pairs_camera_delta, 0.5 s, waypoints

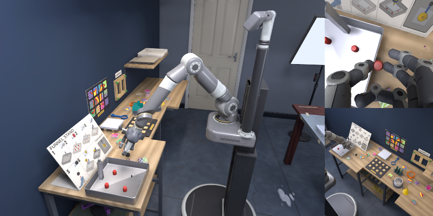R -236 265 1376, -48 80 37, -2 -43 90, 18, tips 0 -22 177, 30 29 178, 0 18 175, -30 -25 119. Base. Camera 951, 1 -90 -43

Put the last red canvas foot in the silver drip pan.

position x=+78 y=+79 z=-84 rotation rx=-0.1 ry=+12.1 rz=+5.9 grip=-15 thumb thumb_x=+0 thumb_y=+13 thumb_z=-5 index index_x=+0 index_y=+0 index_z=+1 middle middle_x=+0 middle_y=-15 middle_z=-6 ring ring_x=+0 ring_y=+0 ring_z=+1 | base forward=+0 left=+0 turn_left=+0.0
